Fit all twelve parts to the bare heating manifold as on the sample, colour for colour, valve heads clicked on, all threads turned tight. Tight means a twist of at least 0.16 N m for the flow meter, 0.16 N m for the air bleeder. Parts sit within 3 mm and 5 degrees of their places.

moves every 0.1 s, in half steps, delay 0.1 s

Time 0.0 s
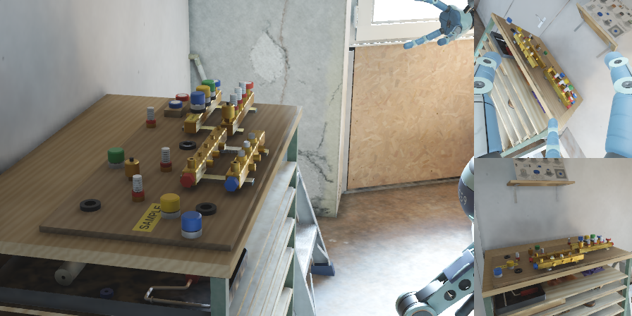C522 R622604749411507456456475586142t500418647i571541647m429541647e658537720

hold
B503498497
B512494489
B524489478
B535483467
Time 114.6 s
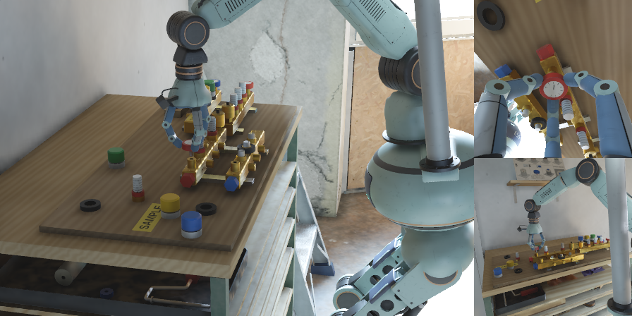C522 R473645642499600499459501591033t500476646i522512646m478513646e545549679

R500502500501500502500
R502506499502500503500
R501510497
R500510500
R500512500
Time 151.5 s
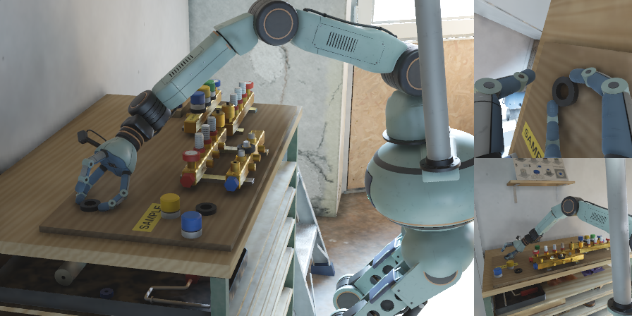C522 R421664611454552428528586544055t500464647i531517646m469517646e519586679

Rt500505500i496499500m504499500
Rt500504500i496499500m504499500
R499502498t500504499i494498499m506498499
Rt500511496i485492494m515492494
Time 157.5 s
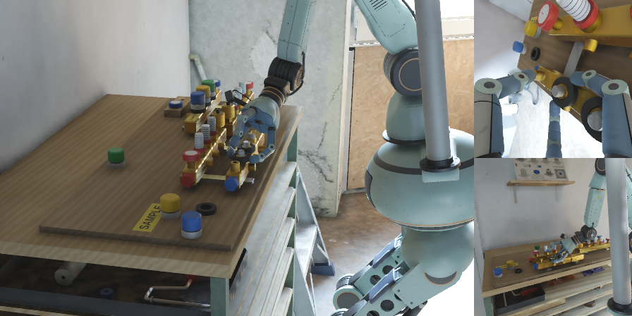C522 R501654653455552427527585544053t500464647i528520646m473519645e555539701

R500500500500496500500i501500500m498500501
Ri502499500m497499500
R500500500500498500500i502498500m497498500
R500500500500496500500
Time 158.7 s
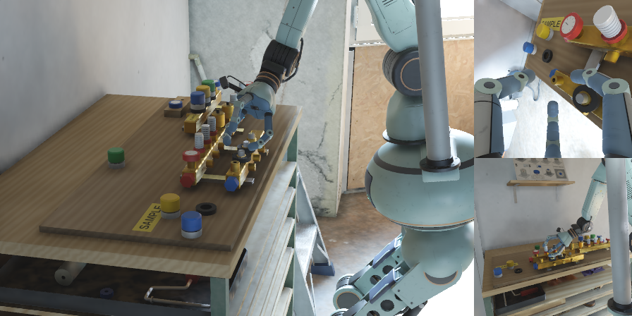C522 R498644646459554427526584547056t500464647i531518646m469518646e564534699

R462508407509498495500
R462514407507498496500
R462522411507498496500
R465532421507498496500
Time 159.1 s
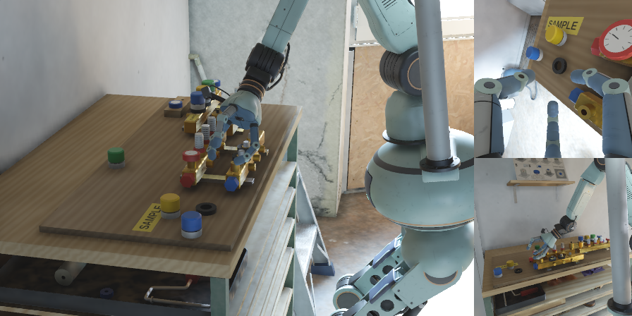C522 R490646626462560430529580553056t500464647i531518646m469518646e559537691

R473538435508498498500
R484538459508498498500
R492534482507500496500
R497520495
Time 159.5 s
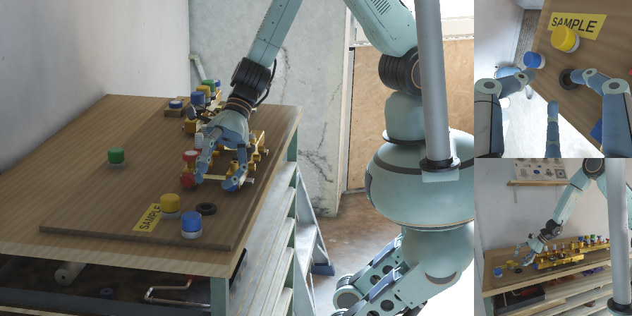C522 R485653612465565433530576558056t500464647i531518646m469518646e551544682

hold
hold
R498516492501498502500
R493530483
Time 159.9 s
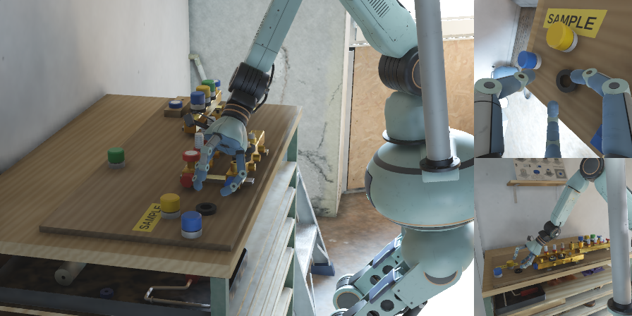C522 R484656611466567434531574559056t500464647i531518646m469518646e549545681

R489536481
R490534483
R495526487
R498516492
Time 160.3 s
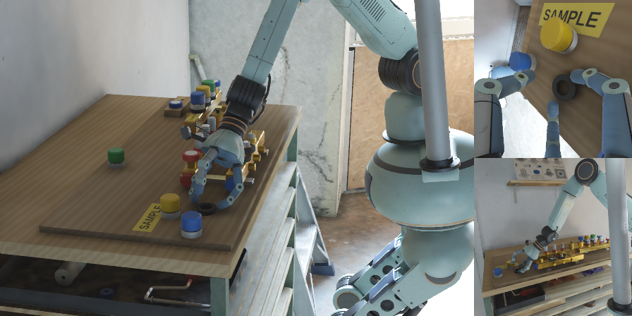C522 R482663607466567434530574560056t500464647i531518646m469518646e544550677

R498506497
Ri501501501
Rm500502501
hold
Rt500505500i497499501m504500501
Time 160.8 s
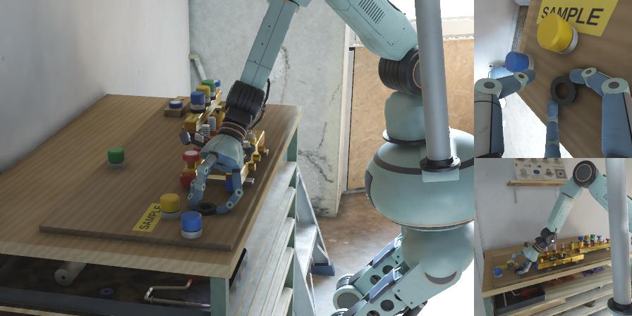C522 R482665606466567434530574560054t500464647i530517646m469516646e543551676

R497504499i496499501m504499501
Rt500505500i496499500m504499500
Rt500501500i498500500m502501500
Rt500505498i492497497m509497497
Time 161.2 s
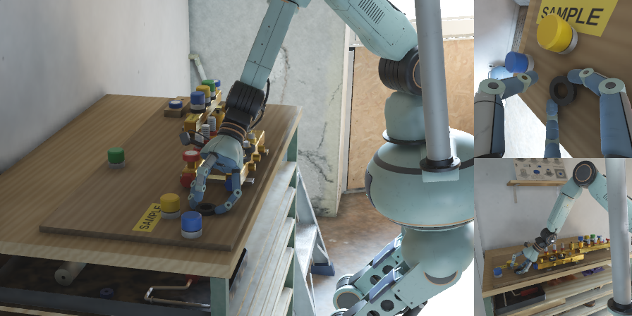C522 R482665606466567434530574560048t500469647i528515647m471514647e543551676

Rt500512495i483492493m518492493
Rt500519492i474487487m526487487
Rt500515493i474488487m526488487
R500496500t500507497i475491489m525492489
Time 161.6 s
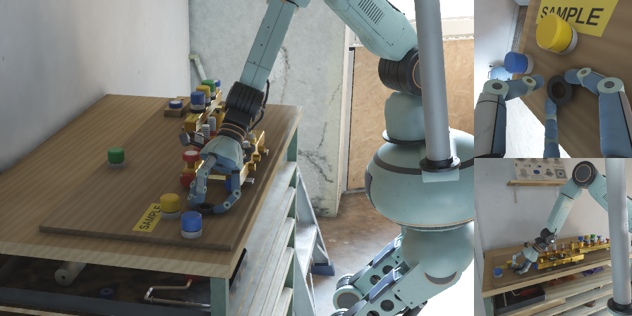C522 R482665606466567434530574560034t500481642i527510645m473509645e543552676

R501478502502502499500t500485507i499508503m502509503
R503458505i499510503m502512503
R509438525500502500500t500487506i498510503m502512503
R517426550500502500500i496506501m504507501
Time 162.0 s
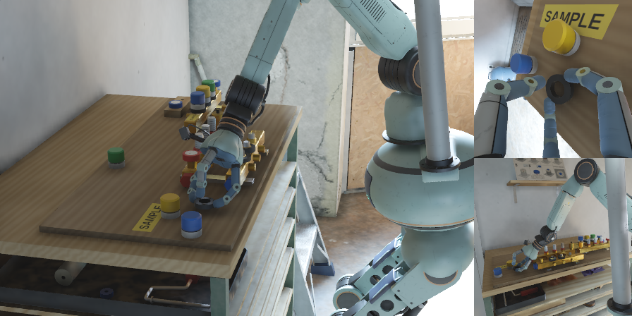C522 R482661607466568435531574560040t500476645i528513647m472512647e546549677

R525434573500504500500
R531454588i495500499m505501499
R534470598500502500500i494498498m506499498
R535482604500502500500m506497498
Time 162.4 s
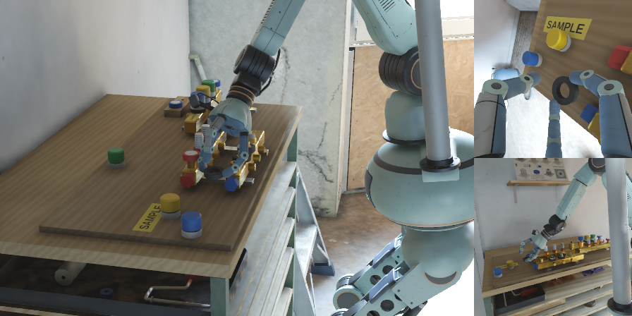C522 R487647621464567435532574559048t500472647i528519648m472519649e558538688

R535490604i493497498m506496498
R535494604502502499500i493497498m507496498
R535496604501504497500i493496498m508496497
R535496604i492496498
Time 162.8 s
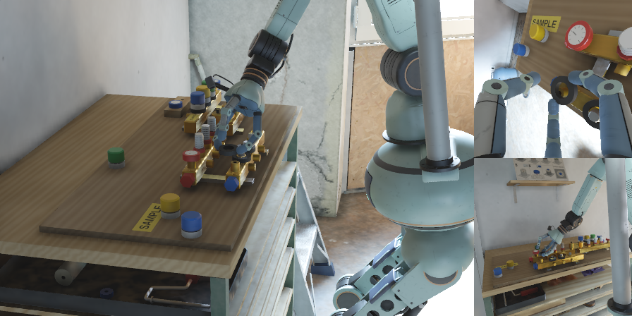C522 R494644644462567436532574559046t500472647i527517648m472517648e568532697

R536498606500504500500i492497497m509497497
R535502604i491497497
R533506596502502499500
R529512585502502499500i490498497m510498497
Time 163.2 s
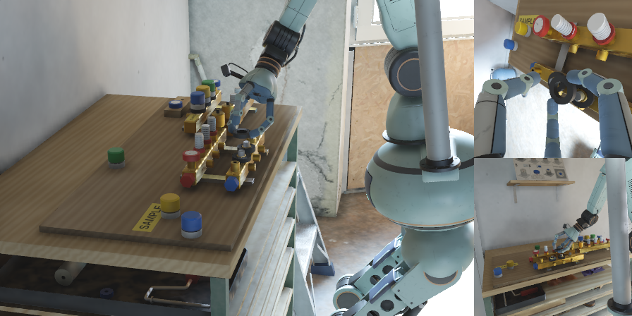C522 R502643667461567437534575557044t500472647i527514647m473515647e575530703

R521520562
R512526537500502500500i489499497
R504518516m511498497
hold
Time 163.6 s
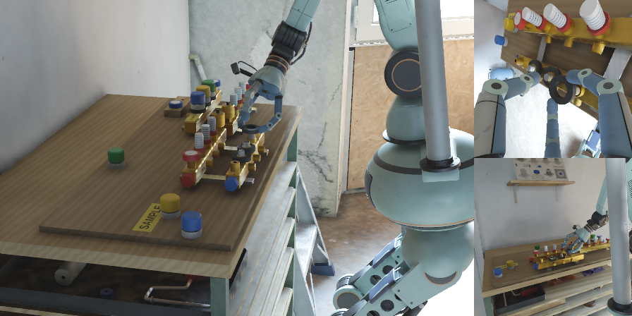C522 R507647681460567437535574557044t500472647i527514647m473514647e574531706

Ri488499497m512498497
hold
Ri487499496m512498496
R498500501m513498496
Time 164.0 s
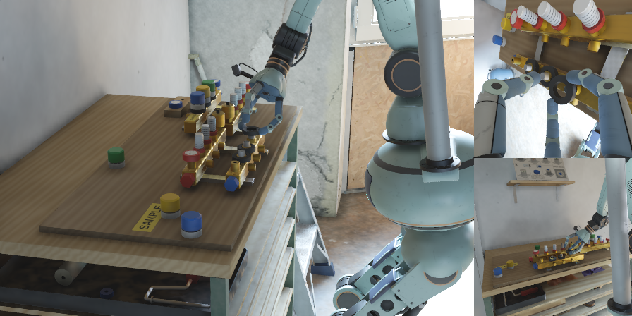C522 R507648681460567438535574557043t500472647i527514647m473514647e573531707

R498500505i487498496
R499502510m514498496
R500504509i486498496
R500508504
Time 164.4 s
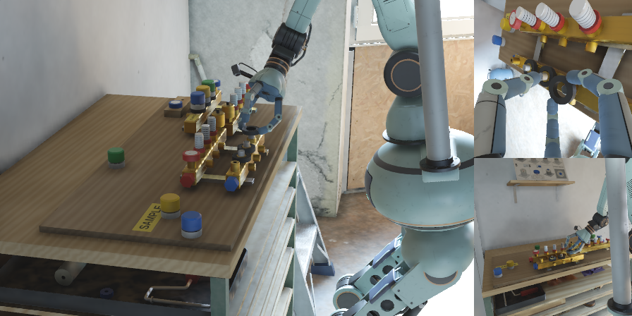C522 R507648682460567438535574557043t500472647i527514647m473514647e573531707

R500512500i485498496m515498496
R500512500
R500512500i485498495
R500512500i484498495m516497495
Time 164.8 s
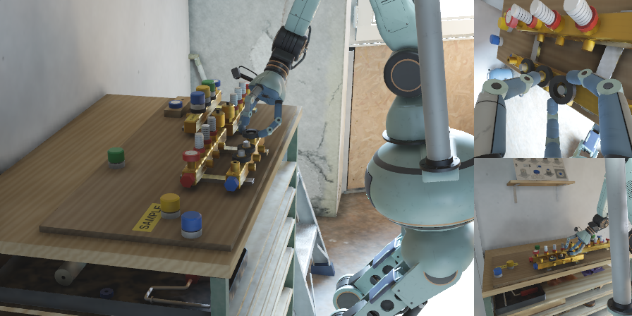C522 R507651683460567438535574557043t500472647i527514647m473514647e571532708

R500512500
R500512500
R500510500i484498495m517498495
R500508500i483498495
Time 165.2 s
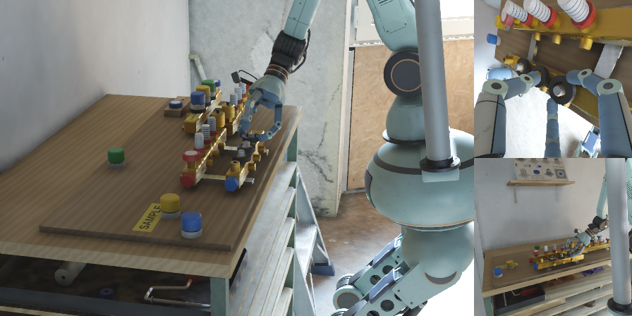C522 R507653683460567438535574557043t500472647i526514647m473514647e567533709

R500508500
Ri483498494m518497494
R500502500t500493500i489502495m512501495
Rt500492500i490502496m511502496
